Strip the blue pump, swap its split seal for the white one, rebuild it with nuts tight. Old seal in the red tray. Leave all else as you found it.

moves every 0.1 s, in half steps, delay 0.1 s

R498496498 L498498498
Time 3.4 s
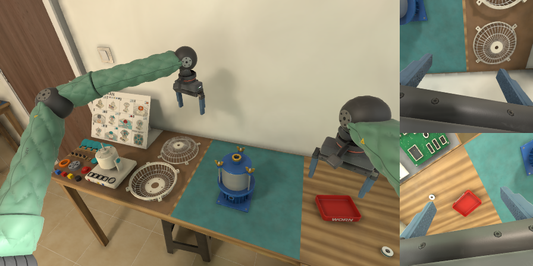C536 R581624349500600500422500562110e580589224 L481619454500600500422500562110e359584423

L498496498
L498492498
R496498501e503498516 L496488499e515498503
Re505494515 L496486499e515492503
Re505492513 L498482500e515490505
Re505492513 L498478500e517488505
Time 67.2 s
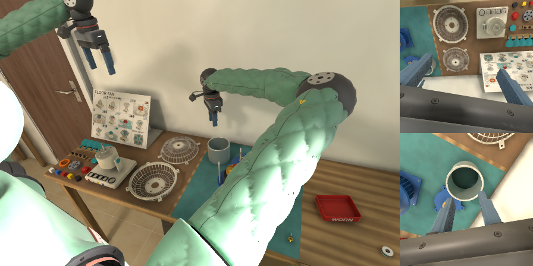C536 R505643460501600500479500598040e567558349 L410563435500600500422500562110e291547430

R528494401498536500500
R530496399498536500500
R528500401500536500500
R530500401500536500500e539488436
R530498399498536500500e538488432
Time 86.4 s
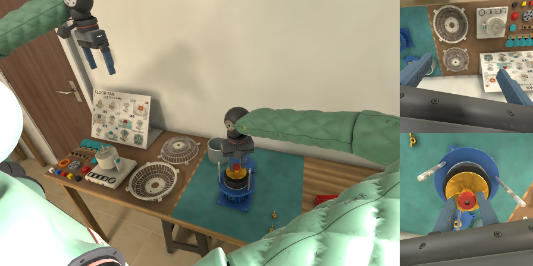C536 R523656401500600500400500509036e594561305 L410563435500600500422500562110e291548430

R500496498500606500500e498498509
R502496498500606502500e496494509
R502498498500606500500
R499498496500606500500e494494511
R499498496500608500500
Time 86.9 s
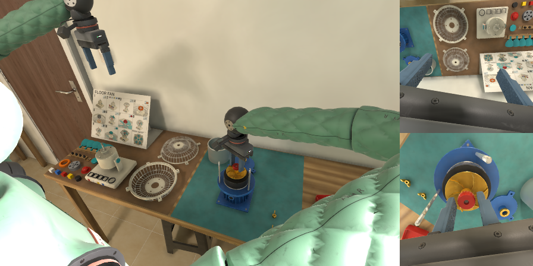C536 R523656401500600500456500590036e593558305 L410563435500600500422500562110e291548430

R500498498502606500500
R502498498502604500500e496494509
R501498496500608500500
R499496496500608500500e494492511
R500498498500608500500
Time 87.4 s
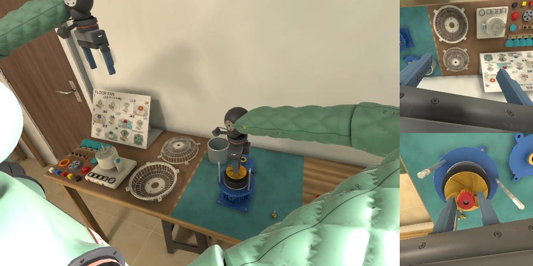C536 R523656401500600500553500585036e593555306 L410563435500600500422500562110e291548430

R500496498500606500500e494490511
R502498498502604500500
R502498498502606500500e494490509
R499498496500606500500
R499496496500608500500e492490512
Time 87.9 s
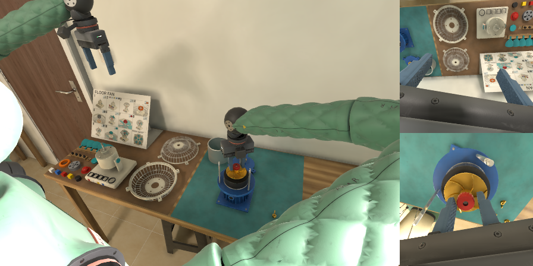C536 R523656401500600500600500500036e591551307 L410563435500600500422500562110e291548430

R502498498500608500500
R502496498500608500500e492488512
R500496498500606500500
R500498498502608500500e490486514
R499500496500608500500
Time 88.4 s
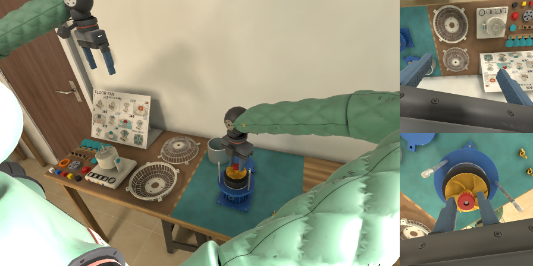C536 R523656401500600500551500414036e589547308 L410563435500600500422500562110e291548430

R499496496500606500500e490484512
R502496498500608500500
R502496498500608500500
R500498498500598500500e488486514
R499498496500560500500
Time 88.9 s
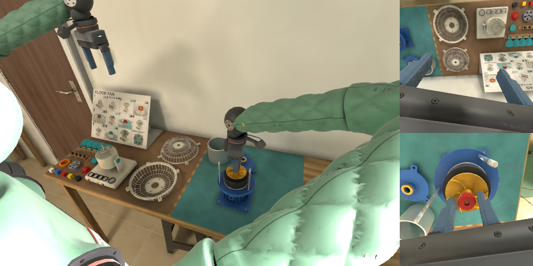C536 R523656401500600500456500410036e587541309 L410563435500600500422500562110e291548430

hold
hold
R502498498500500500480
hold
hold
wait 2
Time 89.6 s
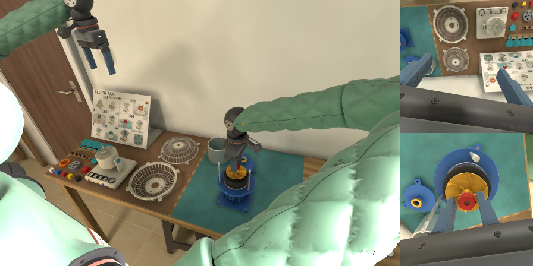C536 R523656401500600499447500415036e586541309 L410563435500600500422500562110e291548430

hold
hold
hold
R502498498502492500500
R502498498502456500500
R502498498500416500500e509524504
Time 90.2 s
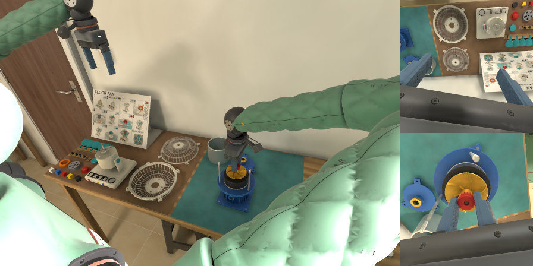C536 R523656401500600500453500411027e587542309 L410563435500600500422500562110e291548430

R502498498500398500500
R502498498502396500500e507524505
R502498498500396500500
R502498498500396500500
R502498498500394500500e509524502
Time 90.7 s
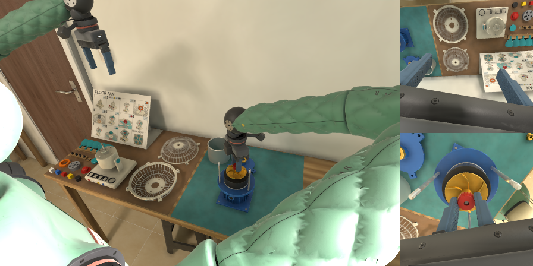C536 R523656401500600500545500411027e589547308 L410563435500600500422500562110e291548430

R502498498500394500500
R502498498500398500500e505520505
R502498498500394500500
R502498498500396500500e505520505
R502498498500398500500
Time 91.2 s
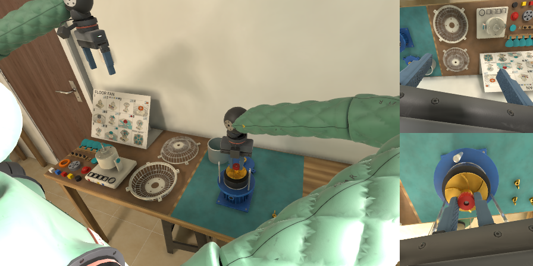C536 R522656401500600500600500491027e591552307 L410563435500600500422500562110e291548430

R502498498500398500500e503518506
R502498498500396500500
R502498498500394500500e503518506
R502498498500394500500
R502498498500398500500e501516508
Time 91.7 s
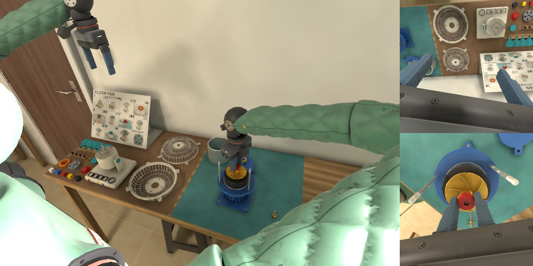C536 R522656401500600500562500578027e593555306 L410563435500600500422500562110e291548430

R502498498500396500500
R502498498500394500500e501516508
R502498498500396500500
R502498498500394500500e501516508
R502498498500394500500
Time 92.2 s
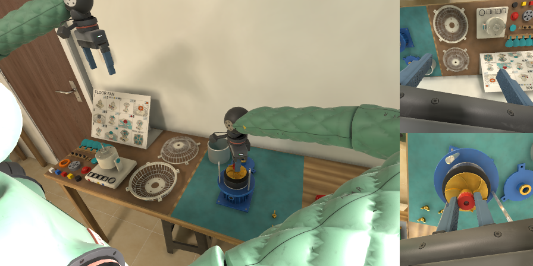C536 R522656401500600500468500595027e594558305 L410563435500600500422500562110e291548430

R502498498500398498500e501516508
R502498498500396500500e500510508
R502498498500396500500
R502498498502396498500e500512508
R502498498502394500500
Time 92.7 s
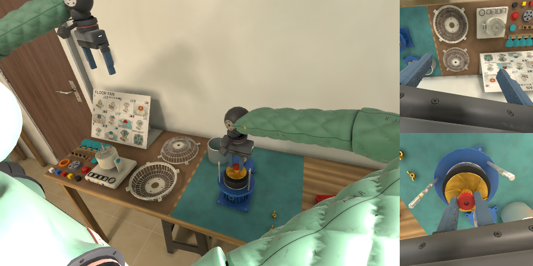C536 R522656401500600500403500524027e595561305 L410563435500600500422500562110e291548430

R502496498500402500500e500514508
R502496498500430500500
R502494498500460498500
R502494498500482498500
hold
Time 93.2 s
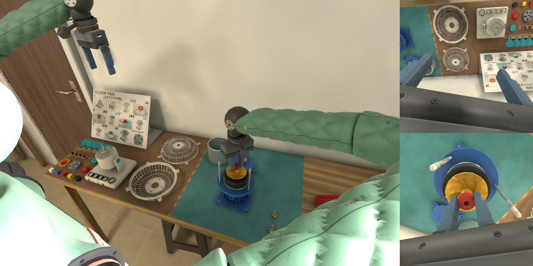C536 R523655401500600500409500459027e595562304 L410563435500600500422500562110e291548430

hold
R502486498502500500500
R501472496
R507452493e499482492
R513440485500504500500e500472480
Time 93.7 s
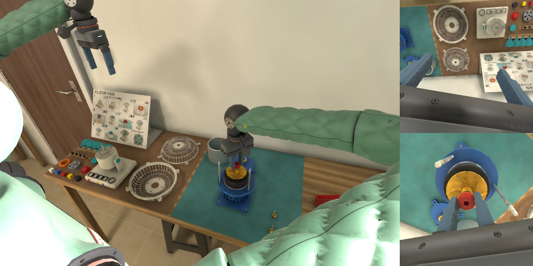C536 R523651401500600500409500459027e595560302 L410563435500600500422500562110e291548430

R533446471500512500500e509484460
R555462455500520500500e518496435
R574480441500524502500e521506419
R581500436498526500500e522516414
R581516436500528500500e517522419
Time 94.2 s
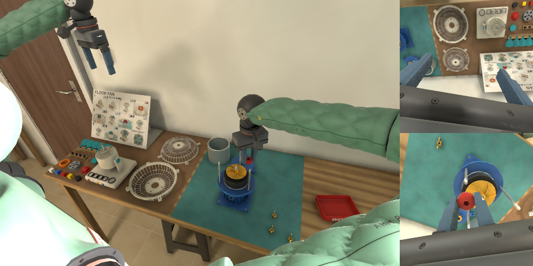C536 R537642390500600500403500474027e600558281 L410563435500600500422500562110e291548430

R576532439500528500500
R567552445500528500500
R558570452500528498500
R551580460500528498500e508540468
R546586463500528500500e506538477
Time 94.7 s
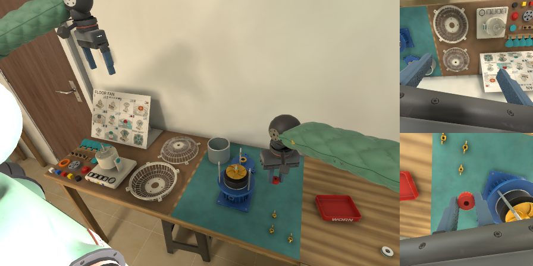C536 R556656375500600500400500501027e604568262 L410563435500600500422500562110e290548430

R544584463500526500500e506538477
R544586463500526500500e506542477
R542588465500528500500e505542483
R537586469502528500500e503538493
R528582476502524500500
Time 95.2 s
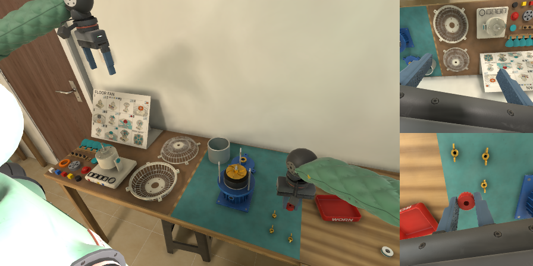C536 R568680366500600500404500527027e605578254 L410563435500600500422500562110e291548430

R515572485500518500500
R507554493500510498500
R502538498
R498524498500500500500
R498510498
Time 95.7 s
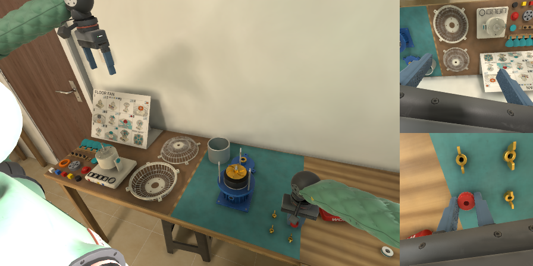C536 R571697363500600500407500538027e605585256 L410563435500600500422500562110e291548430

R500502498
hold
hold
hold
R500498498500500500511
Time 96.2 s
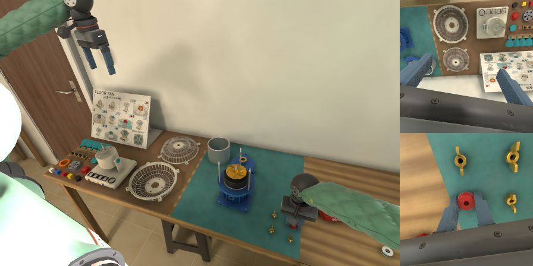C536 R571698363500600500407500538027e605585256 L410563435500600500422500562110e291548430

hold
hold
R500494498
R500484498
R498470498
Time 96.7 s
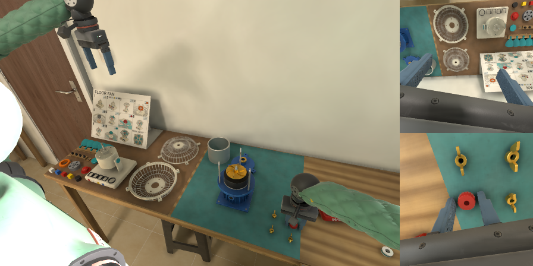C536 R571697363500600500407500538038e605584256 L410563435500600500422500562110e291548430

R494448501e499476504
R489426506500500500496
R479410516
R466404525
R457402531e497460535
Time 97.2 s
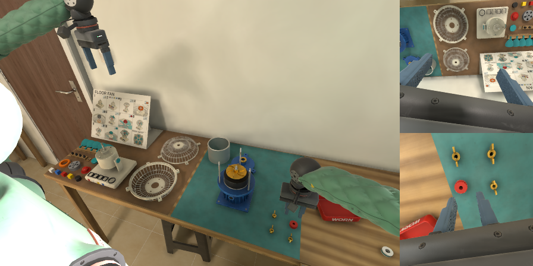C536 R567677367500600500407500538034e605577255 L410563435500600500422500562110e290548430

R455408533e497458539
R453406533e494460546
R451406534e494460546
R448410536e492458552
R445416541
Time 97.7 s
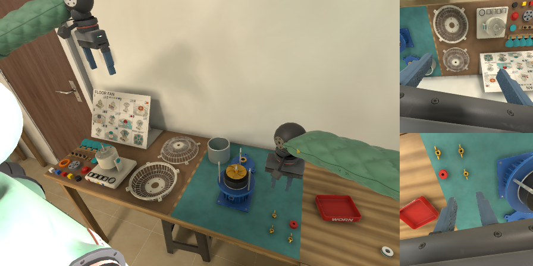C536 R553651377500600500407500538034e603565265 L410563435500600500422500562110e291548430

R436434547
R425452555e483468593
R418474560e478474608
R416494563e475484613
R425520555e475502605
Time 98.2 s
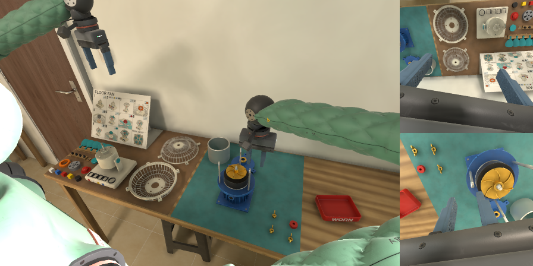C536 R533641393500600499407500538034e598556289 L410563435500600500422500562110e291548430

R436540547e478518596
R461556528e486528568
R481562510e492530544
R494554501
R500536498
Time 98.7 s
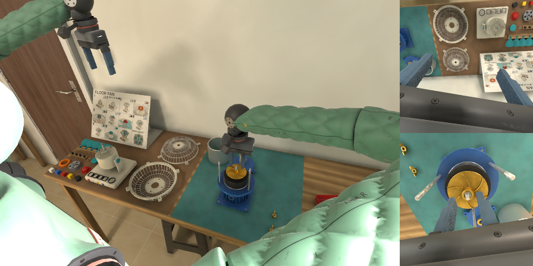C536 R523656401500600499407500538034e595561304 L410563435500600500422500562110e291548430

R499518496
R500506498
R500500498
hold
R502498498500500500476
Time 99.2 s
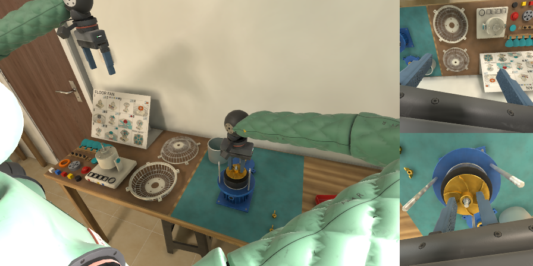C536 R522659401500600500407500538034e595563305 L410563435500600500422500562110e291548430

hold
hold
hold
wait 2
R501486496
R501470496
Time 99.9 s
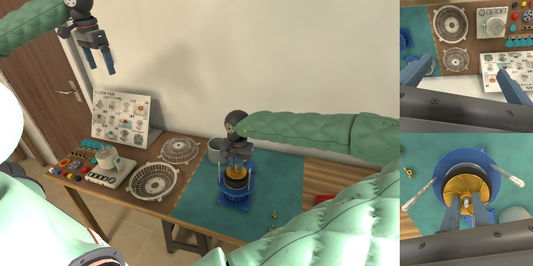C536 R523658401500600500407500538021e595562305 L410563435500600500422500562110e291548430

R501446496
R503430495
R509424496e496466489
R521432494
R548456493
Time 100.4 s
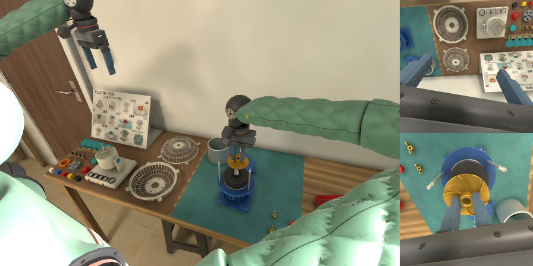C536 R525641400500600500407500538021e595555299 L410563435500600500422500563110e291548430

R573480490
R595494486e517516452
R605506484e517518450
R597528486e515528462
R583550488e512536479
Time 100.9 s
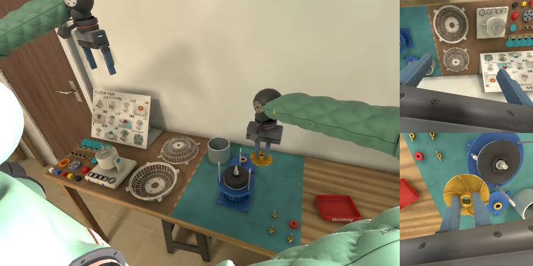C536 R549642398499600500407500538021e599559285 L410563435500600500422500562110e291548430

R564576492e511544494
R540592494e508546509
R529600494e505550517
R523600494e505552517
R521602494502500500500e504552520
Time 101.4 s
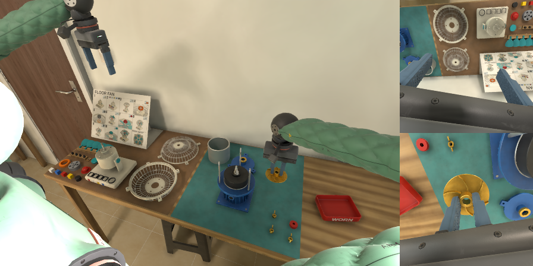C536 R562668396500600499407500538021e602571284 L410563435500600500422500562110e290548430

R519602494e502550522
R515592495e499548527
R509578496e499544525
R504556497e497534525
R502538498
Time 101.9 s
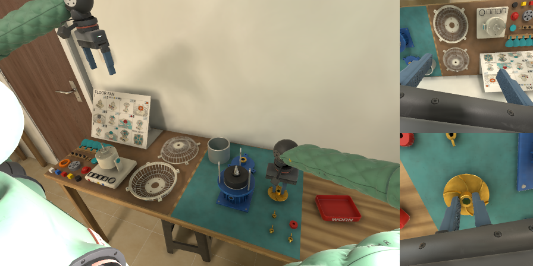C536 R565692396500600500407500538021e602581288 L410563435500600500422500562110e290548430

R499524496
R500510498
R500502498
hold
hold
hold
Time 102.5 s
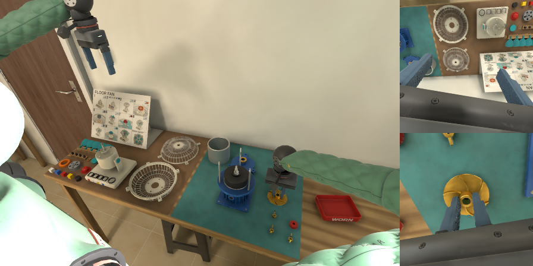C536 R565696396500600500407500538021e602584289 L410563435500600500422500562110e290548430

hold
R500498498
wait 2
R498498500500500500511
R498496500
R500496498
R501494496
R501486496
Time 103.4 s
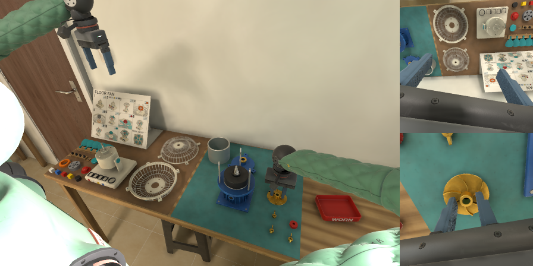C536 R565695396500600500407500538032e602583289 L410563435500600500422500562110e290548430

R500474498
R498454498
R496434499500500500516
R491416498e499464494
R485404499e497458496
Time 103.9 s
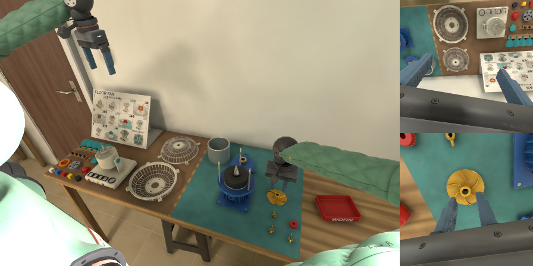C536 R564681396500600500407500538048e602577285 L410563435500600500422500562110e290548430

R480398500e496458499
R476398501e494458501
R474398501e494460501
R470402502e492464510
R454410505e491462516
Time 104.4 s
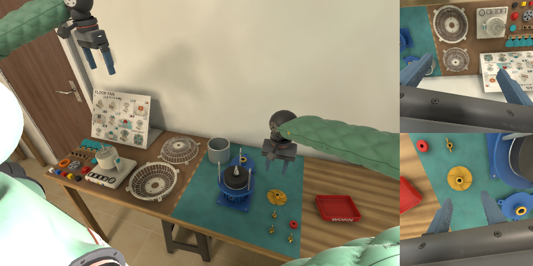C536 R557654397500600500407500538048e601564283 L410563435500600500422500562110e290548430

R436426504e488466531
R420450507e485476548
R406472510e483480558
R402498510e481492569
R408518507e481502571
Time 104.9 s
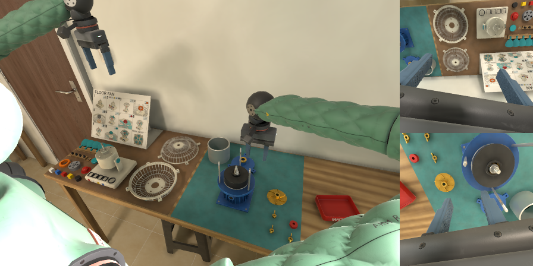C536 R534643400501600500407501538048e597557294 L410563435500600500422500562110e291548430

R430544505e486518564
R449564501e490530555
R473570499e494538542
R489564498e499540529
R500548498e500532520
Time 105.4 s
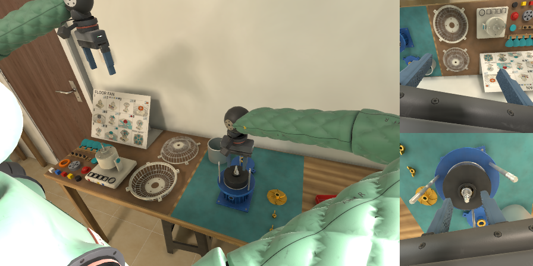C536 R523659401500600500407500538048e595563305 L410563435500600500422500562110e291548430

R502532498e499520515
R500516498
R499506496
hold
hold
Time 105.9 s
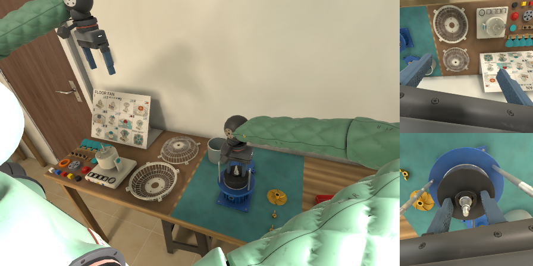C536 R522664401500600500407500538048e595565307 L410563435500600500422500562110e291548430

R502498498500500500476
hold
hold
hold
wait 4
R499488496
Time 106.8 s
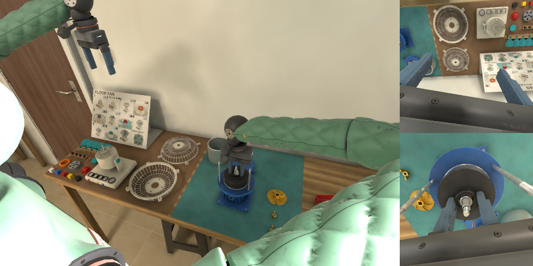C536 R523664401500600500407500538035e595565307 L410563435500600500422500562110e291548430

R499476496
R502462498
R502452498
R500436498
R500422498e497466493
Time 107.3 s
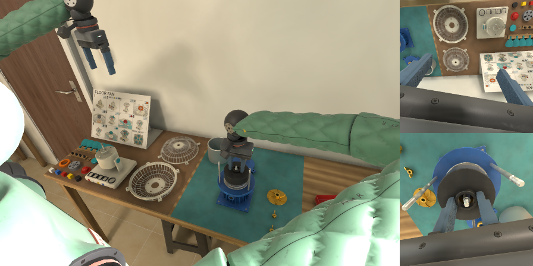C536 R523655401500600500407500538035e595561304 L410563435500600500422500562110e291548430

R499412496e494460491
R502408498e494462489
R513424506e495474493
R528444517e498488498
R549470531e499502506
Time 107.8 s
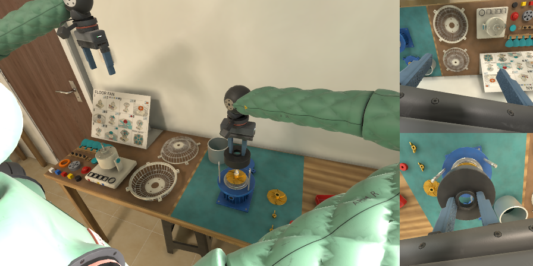C536 R524634402500600500407500538035e594551300 L410563435500600500422500562110e291548430

R571490543e500510510
R583502549e501518514
R583508551e500522520
R581522552e499528527
R574540547e498534533
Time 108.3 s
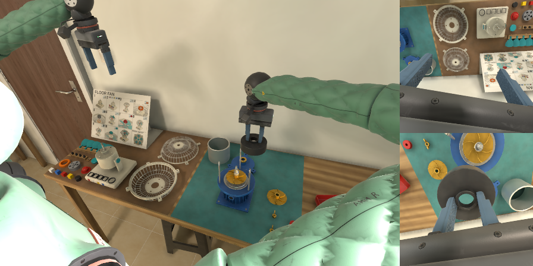C536 R545634416500600499407500538035e594555302 L410563435500600500422500562110e291548430

R565562541e499544535
R555574534e499548535
R553584531e497556539
R548584529e495550538
R546586528
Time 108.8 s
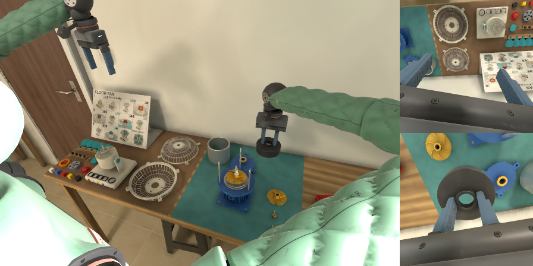C536 R561653427500600499407500538035e594567309 L410563435500600500422500562110e291548430

R546584528
R543586524
R537586522
R527580515e487554539
R516570507e488546533
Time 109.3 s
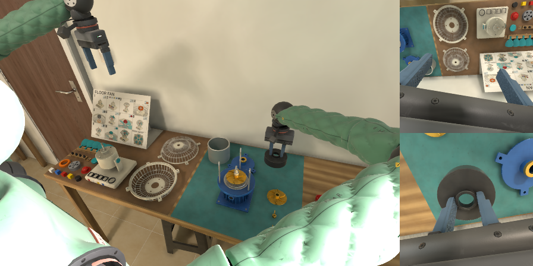C536 R573677435500600499407500538035e592580317 L410563435500600500422500562110e290548430

R507554503e489536527
R500538500
R500520498
R501510496
R501504496
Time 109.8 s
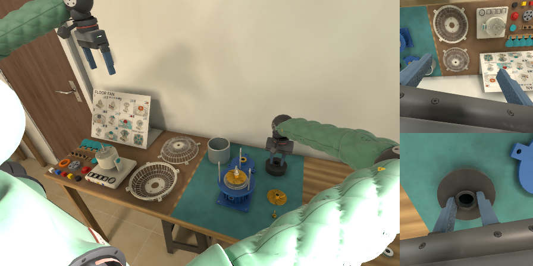C536 R574689436500600500407500538035e592585319 L410563435500600500422500562110e290548430

hold
hold
R500498498500500500511
R500496498
hold
R499494496
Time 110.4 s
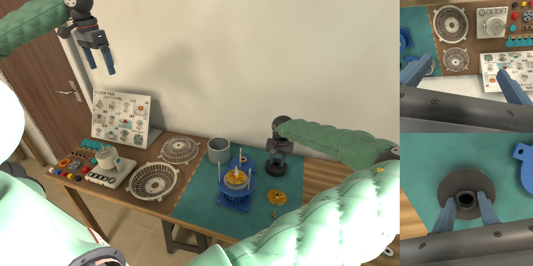C536 R574690436500600500407500538046e592585319 L410563435500600500422500562110e290548430

R499484496
R499470496
R495446495
R488424490502500500486
R472412479e503458485
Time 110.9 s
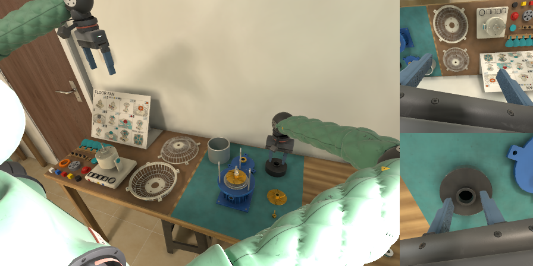C536 R574681435500600500407500538046e593580316 L410563435500600500422500562110e290548430

R457408467e502454487
R448408461e501456485
R441410458e501458484
R441416456
R439420457
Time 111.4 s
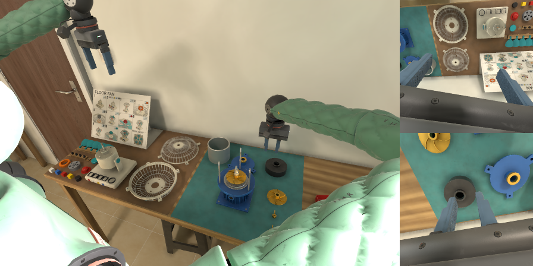C536 R560657426501600501407500538032e595565307 L410563435500600500422500562110e290548430

R429430450
R420444446e496470491
R415464441e495478497
R411480438e498488498
R413498439e495492507
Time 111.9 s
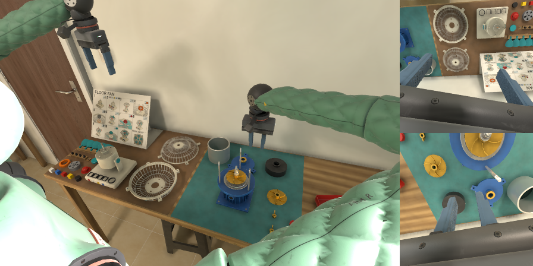C536 R539642412501600501407501538032e595557301 L410563435500600500422500562110e291548430

R420512444
R441538458
R465562474
R483570487e499536527
R495570493e499534525
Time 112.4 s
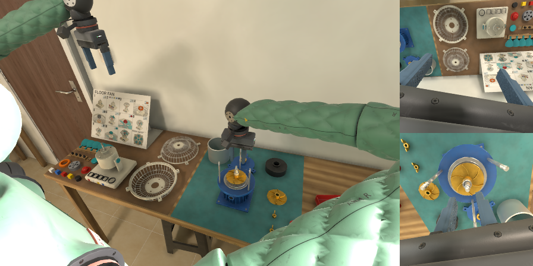C536 R523652401501600500407501538032e595561304 L410563435500600500422500562110e291548430

R499554496
R501538496
R502518498
R500506498
hold
